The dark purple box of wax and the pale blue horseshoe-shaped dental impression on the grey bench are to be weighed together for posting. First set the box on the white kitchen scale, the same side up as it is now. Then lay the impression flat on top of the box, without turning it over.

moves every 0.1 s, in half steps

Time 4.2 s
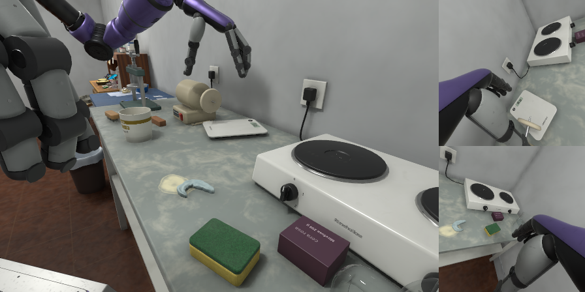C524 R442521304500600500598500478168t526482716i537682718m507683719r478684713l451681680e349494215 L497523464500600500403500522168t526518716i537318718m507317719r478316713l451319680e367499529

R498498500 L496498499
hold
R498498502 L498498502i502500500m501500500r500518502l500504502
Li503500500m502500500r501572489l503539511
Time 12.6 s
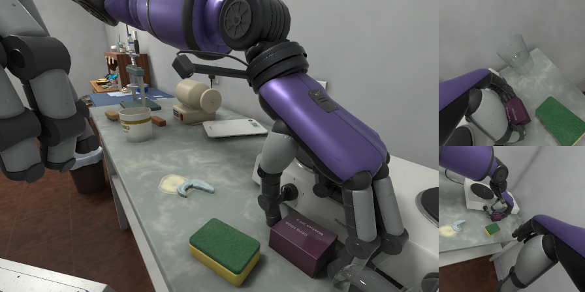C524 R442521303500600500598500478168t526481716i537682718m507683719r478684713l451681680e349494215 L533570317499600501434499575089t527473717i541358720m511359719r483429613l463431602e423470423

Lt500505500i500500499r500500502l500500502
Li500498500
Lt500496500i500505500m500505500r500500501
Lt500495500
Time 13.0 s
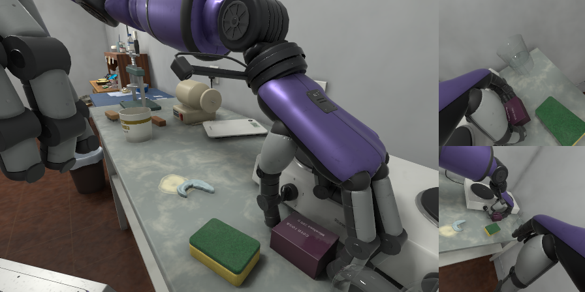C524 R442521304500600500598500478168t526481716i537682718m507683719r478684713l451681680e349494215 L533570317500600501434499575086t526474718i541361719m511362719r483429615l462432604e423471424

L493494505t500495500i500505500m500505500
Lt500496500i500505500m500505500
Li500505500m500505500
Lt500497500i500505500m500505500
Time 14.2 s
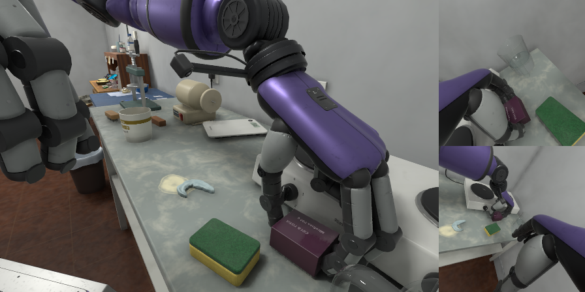C524 R443521303500600500598500478168t526482716i537682718m507683719r478684713l451681680e349494215 L533568317500600500434500575073t527468717i541369719m511369719r483429606l463429596e424471425

L489430504r500499495l500499496
L484420507e513468496
L480432508r499499495l500499496e513472496
L475454503e505480487
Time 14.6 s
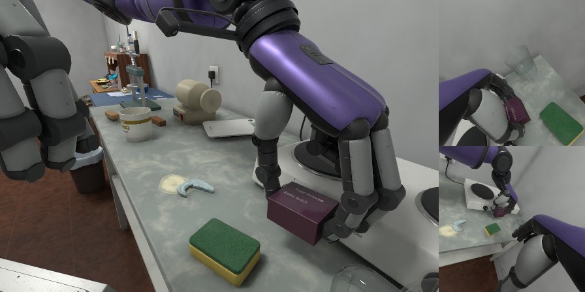C524 R442521304500600500598500478168t526481716i537682718m507683719r478684713l451681680e349494215 L530555318502600500433502575073t527468717i541369719m511369719r483428600l462428591e427469436

L482480501r499498497l500499497e499486465
L493494505e499486453
Lr500497499l500499499e498486449
hold
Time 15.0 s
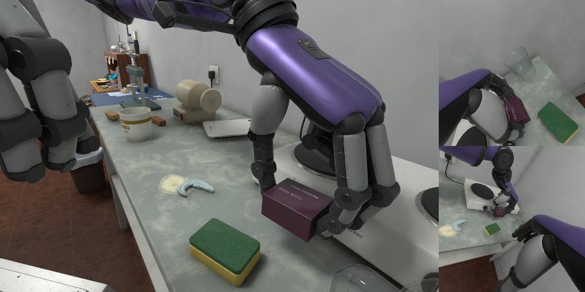C524 R443521304500600500598500478168t526481716i537682718m507683719r478684713l451681680e349494215 L529554318500600500434500575073t527468717i541369719m511369719r483426598l461427589e427468437

hold
hold
L496494501
L496494501
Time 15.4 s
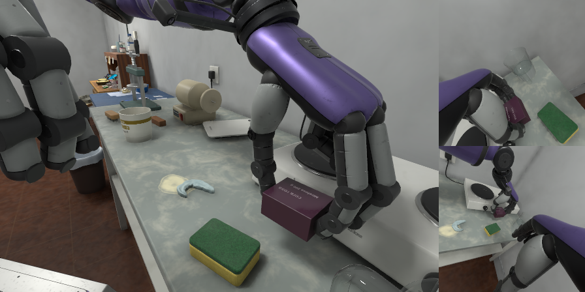C524 R442521304500600500598500478168t526481716i537682718m507683719r478684713l451681680e349494215 L529554318500600501434500575073t527468717i541369719m511369719r483425598l461427589e427468437

hold
hold
L483494515
L467496532
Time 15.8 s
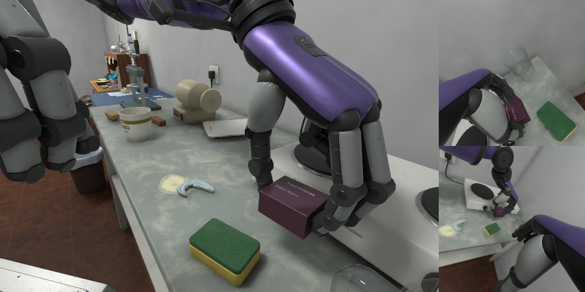C524 R443521303500600500598500478168t526482716i537682718m507683719r478684713l451681680e349494215 L527553320501600501434500575073t527468717i541369719m511369719r483425598l461427589e427468439

L452498558
L443498577
L438500588e488520583
L438502592e487512579
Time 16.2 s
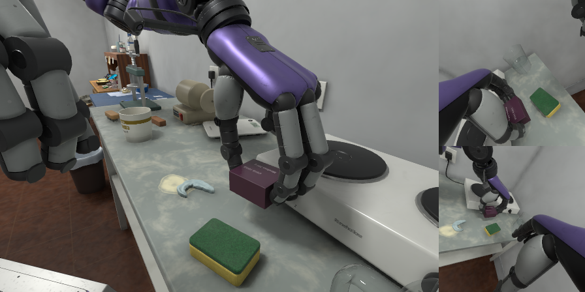C524 R442521304500600500598500478168t526481716i537682718m507683719r478684713l451681680e349494215 L515553335504600499433504574073t527468717i541369719m511369719r483425598l461427589e424475462

L441504595e484508572
L445504595504504509500e485502568
L449504598504510509500e485494566
L456504602504516511500e485488566
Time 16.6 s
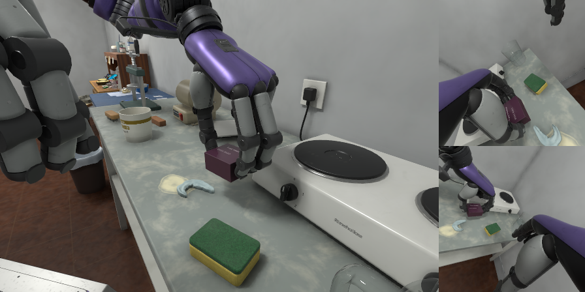C524 R442521304500600500598500478168t526481716i537682718m507683719r478684713l451681680e349494215 L505553353505600499435504576073t527468717i541369719m511369719r483425598l461427589e418478486

L470502606504520509500e488482561
L483504611504520509500e490478555
L497502611502518509500e491476547
L511500612502516509500
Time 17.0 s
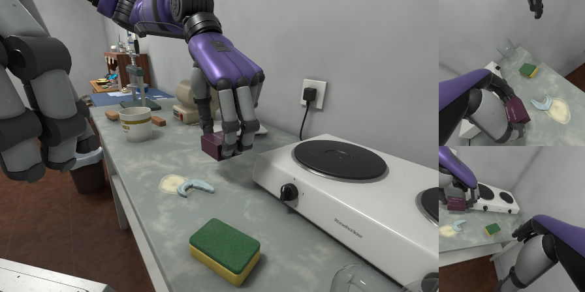C524 R442521304500600500598500478168t526481716i537682718m507683719r478684713l451681680e349494215 L501554378503600499448502586073t527468717i541369719m511369719r483425598l461427589e412473505

L519500612503516507500
L524500610501516506500
L524500610501516504500
L524500610501514504500
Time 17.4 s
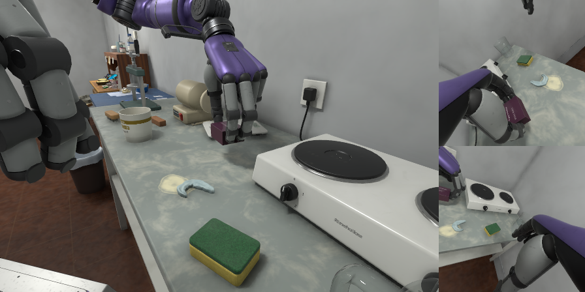C524 R442521304500600500598500478168t526481716i537682718m507683719r478684713l451681680e349494215 L506554401502600499461502592073t527468717i541369719m511369719r483425598l461427589e407469517

L522500608502514502500
L522500610504514503500e507490497
L522502610504516503500e512490490
L524500610502514502500e515494485
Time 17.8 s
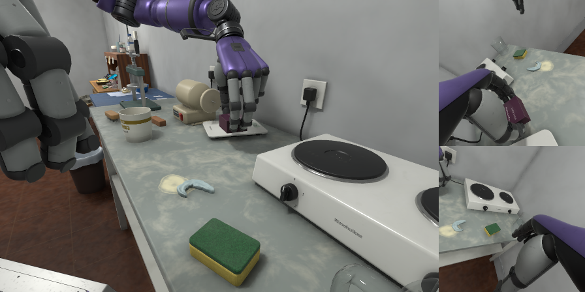C524 R442521304500600500598500478168t526481716i537682718m507683719r478684713l451681680e349494215 L511555424502600499472502596073t527468717i541369719m511369719r483425598l461427589e404466523

L522502608502512502500e518498479
L522504608504510503500e521498474
L521516602504506503500e522502470
L518528589e523508466
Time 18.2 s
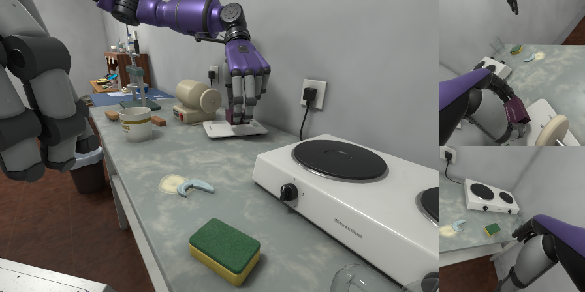C524 R442521304500600500598500478168t526481716i537682718m507683719r478684713l451681680e349494215 L517557445501600498479502598073t527468717i541369719m511369719r483425598l461427589e403465525

L509538559e524514460
L505538529e525516456
L499532508
L496522501
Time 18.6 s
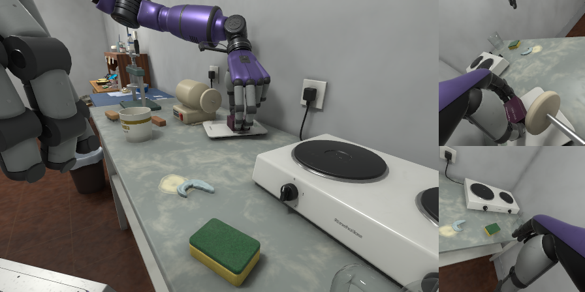C524 R442521304500600500598500478168t526481716i537682718m507683719r478684713l451681680e349494215 L518565451500600498479502598073t527468717i541369719m511369719r483425598l461427589e403467523

L496510499
hold
L498500502
hold
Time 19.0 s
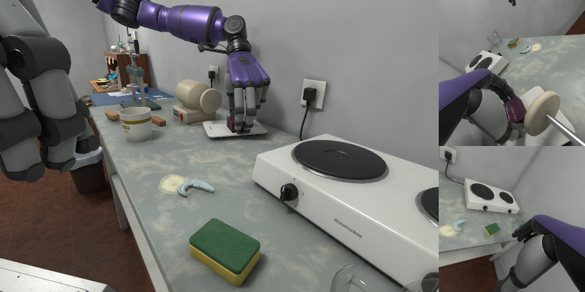C524 R442521304500600500598500478168t526481716i537682718m507683719r478684713l451681680e349494215 L518566451500600500479500598073t527468717i541369719m511369719r483425598l461427589e403468523

L498500502t500488499i500506500m500506499
Lt500496500i500502500m500502500
L498498502t500501500i500499500m500499500
Lt500502500i500498500m500498500
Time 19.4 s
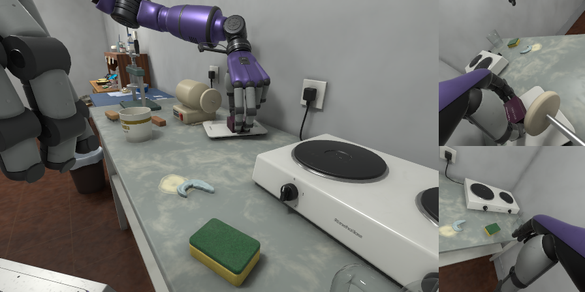C524 R442521304500600500598500478168t526481716i537682718m507683719r478684713l451681680e349494215 L518566451500600500479500598076t527469717i541367719m511367719r483425598l461427589e403468523

Lt500503500i500497500m500497500
Lt500504500i500496500m500496500
L498494500t500510500i500490500m500490500r500501503l501503506
L498482500i500492500m500492500r500504511l501502505
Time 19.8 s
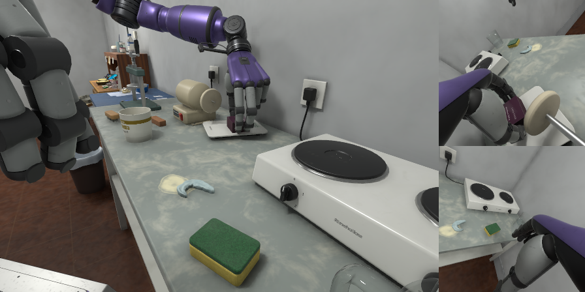C524 R442521304500600500598500478168t526481716i537682718m507683719r478684713l451681680e349494215 L518565451500600500479500598091t527476718i541359719m511359719r483426601l462429592e403468523

L498464502r500502507l501503510
L498444502l501501506
L498434502r500503506l500500505
L498442500l501500503
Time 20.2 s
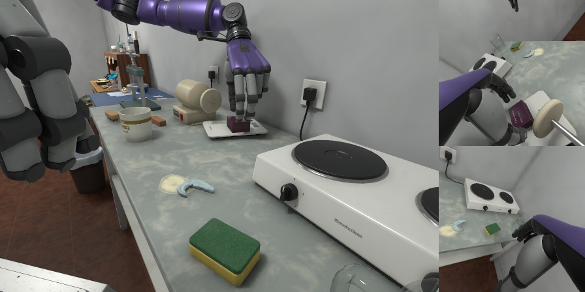C524 R442521304500600500598500478168t526481716i537682718m507683719r478684713l451681680e349494215 L518554451501600500478500598097t527480717i541357719m511357719r483430610l462430600e402464526

L498460502r500502505l501500503
L498482502r500499503
Ll500501502
Lr500499502
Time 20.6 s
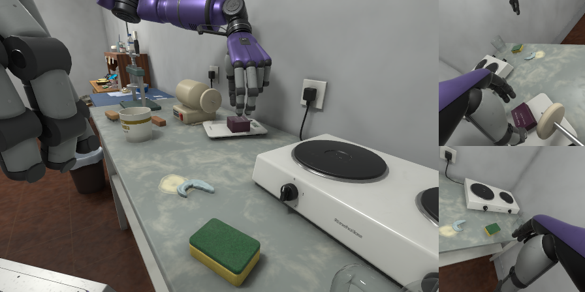C524 R442521304500600500598500478168t526481716i537682718m507683719r478684713l451681680e349494215 L518551451500600500479500598097t527480717i541357719m511357719r483430614l462431603e402462527

L498500502500500500500l501501501
Ll501501501
hold
hold
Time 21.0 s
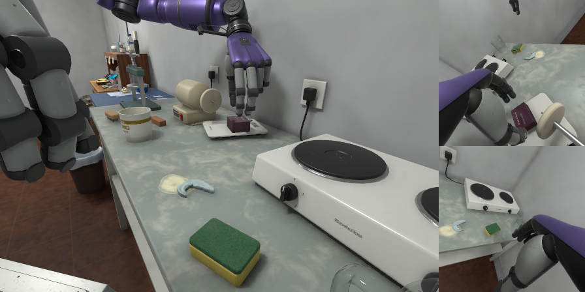C524 R442521304500600500598500478168t526481716i537682718m507683719r478684713l451681680e349494215 L518551451500600500479500598097t527480717i541357719m511357719r483430615l463432604e403462527

L497500504
hold
hold
hold
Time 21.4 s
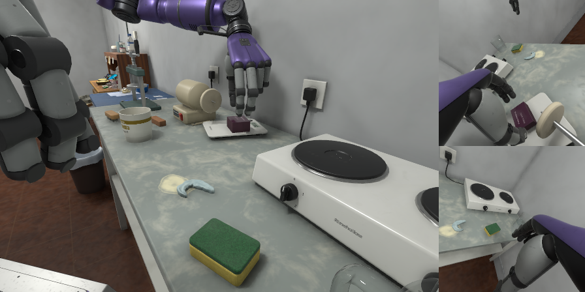C524 R442521304500600500598500478168t526481716i537682718m507683719r478684713l451681680e349494215 L518551452500600500479500598097t527480717i541357719m511357719r483430615l463432604e402463527

Lt500501501i500498501m500501499
Lt500509502i497488502m498520492
Lt500521502i492475502m497552464
Lt501524500i489474499m499560434
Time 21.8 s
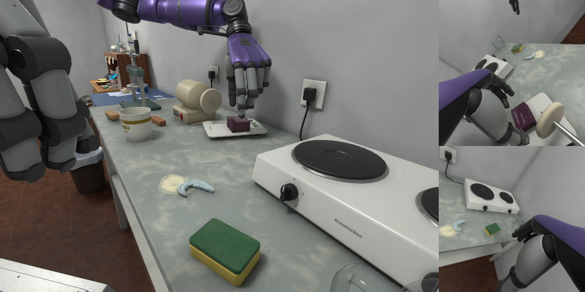C524 R442521304500600500598500478168t526481716i537682718m507683719r478684713l451681680e349494215 L518551451500600500479500598103t526496720i536335722m508399694r483430615l463432604e402463527

Lt500526497i490481497m502540431
Lt500518497i493486496
Lm501504484
Lm500500491
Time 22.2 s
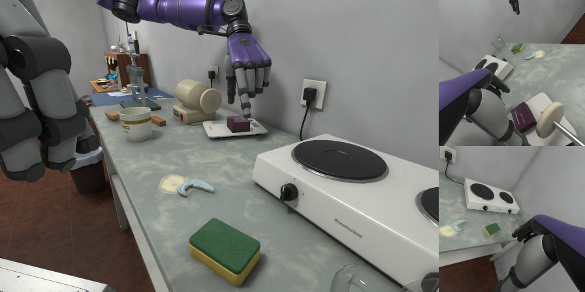C524 R442521304500600500598500478168t526481716i537682718m507683719r478684713l451681680e349494215 L518551452500600500479500598120t527518716i527318718m510425637r483430615l463432604e402462527

Lt500501500m500499493
L498498489500502500500t500492501i500508502
L500498469500506500500t500489501i500511502e538504448
L498498445500510500500t500486501i500512501
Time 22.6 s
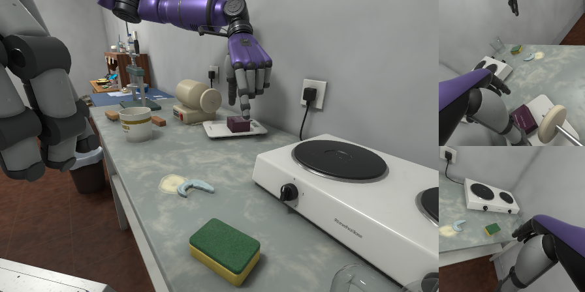C524 R442521304500600500598500478168t526481716i537682718m507683719r478684713l451681680e349494215 L518552448500600499482501598109t527510717i527328720m510424630r483430615l463432604e404463526

L496496426502514498500i500512500
L488496414502518498500i500512500
L484498413500518498500i500512500
L480498415500518498500t499496498i499512500
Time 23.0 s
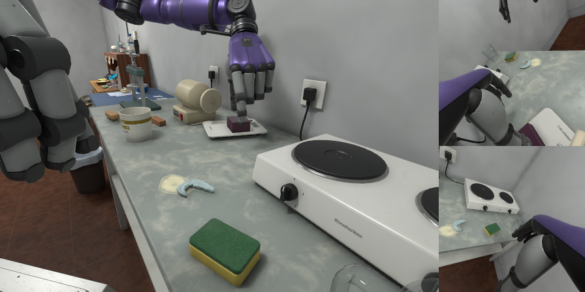C524 R442521304500600500598500478168t526481716i537682718m507683719r478684713l451681680e349494215 L516552430500600500494500600093t527503718i527344719m510424630r483430615l463432604e410464517

L475500416500518500500t500489500i500512500e541510424
L473500416498518500500t500487500i500512500e541508424
L471500419498516500500t500488500i500512500
L469498419498516500500t500488500i500512500
